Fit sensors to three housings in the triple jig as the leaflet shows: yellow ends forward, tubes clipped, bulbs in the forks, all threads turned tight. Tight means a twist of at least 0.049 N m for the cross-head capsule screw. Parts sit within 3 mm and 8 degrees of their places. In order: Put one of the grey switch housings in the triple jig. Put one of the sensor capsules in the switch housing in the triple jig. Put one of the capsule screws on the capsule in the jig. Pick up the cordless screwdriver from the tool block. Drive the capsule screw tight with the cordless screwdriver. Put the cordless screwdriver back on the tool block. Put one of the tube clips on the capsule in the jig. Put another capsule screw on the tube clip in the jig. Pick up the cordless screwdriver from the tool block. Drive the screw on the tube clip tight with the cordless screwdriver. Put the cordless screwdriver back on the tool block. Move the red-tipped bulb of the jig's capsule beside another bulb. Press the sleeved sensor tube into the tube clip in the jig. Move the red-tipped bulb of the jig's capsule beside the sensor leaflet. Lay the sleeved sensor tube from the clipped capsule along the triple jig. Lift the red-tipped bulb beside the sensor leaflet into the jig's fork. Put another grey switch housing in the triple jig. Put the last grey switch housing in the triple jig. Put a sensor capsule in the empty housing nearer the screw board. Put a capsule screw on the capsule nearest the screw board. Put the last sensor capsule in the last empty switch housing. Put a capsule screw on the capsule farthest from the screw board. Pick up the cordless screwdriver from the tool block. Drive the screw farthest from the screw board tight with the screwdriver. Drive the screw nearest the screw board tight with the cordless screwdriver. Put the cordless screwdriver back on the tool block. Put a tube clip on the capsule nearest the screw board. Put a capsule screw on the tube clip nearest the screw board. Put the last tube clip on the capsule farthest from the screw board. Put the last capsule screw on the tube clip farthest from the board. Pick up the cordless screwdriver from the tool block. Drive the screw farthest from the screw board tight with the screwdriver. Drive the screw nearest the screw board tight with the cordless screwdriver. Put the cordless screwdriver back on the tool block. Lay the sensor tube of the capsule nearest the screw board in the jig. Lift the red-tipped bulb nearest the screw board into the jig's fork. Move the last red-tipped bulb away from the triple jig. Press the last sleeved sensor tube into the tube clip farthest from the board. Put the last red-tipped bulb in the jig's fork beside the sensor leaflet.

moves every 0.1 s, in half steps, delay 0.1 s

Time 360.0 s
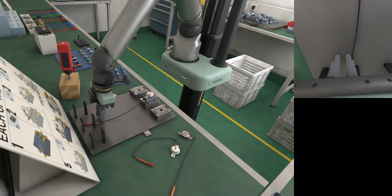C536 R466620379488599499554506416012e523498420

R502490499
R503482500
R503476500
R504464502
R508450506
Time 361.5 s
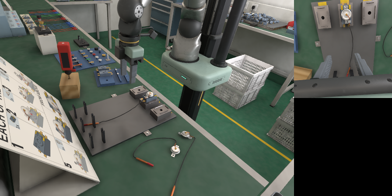C536 R491585396499600499557500418052e542472448

R500500500502500499533
R500500500
hold
hold
hold
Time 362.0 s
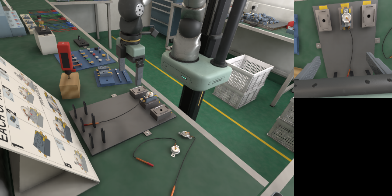C536 R492585397500600500557500418106e542471449

R511498483
R526498463
R539498444
R544498434
R539498444
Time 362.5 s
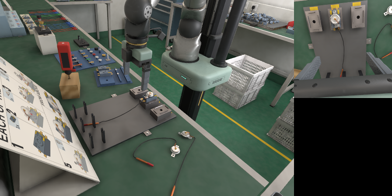C536 R498584387500600500557500418106e543472446

R528498461
R513498481
hold
R500500500
hold
R498504501500498500460
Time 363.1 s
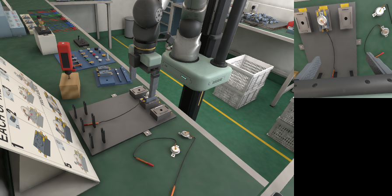C536 R503584380500600500557500418106e545474442

R494516505502498496460
R488534510504500492460
R482556515508500488460e472528461
R478572521513498484460
R475578523511496483500
